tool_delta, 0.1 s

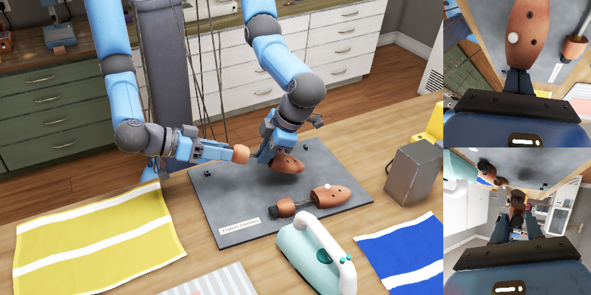R -9 592 688, 93 34 14, -26 33 91, 35. L 86 624 702, -36 93 12, 9 16 -98, 7. Base. Camera 733, -2 64 77, 100 3 0

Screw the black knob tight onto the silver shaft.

R500500500500500446500 L500500499500500500493 B500500500
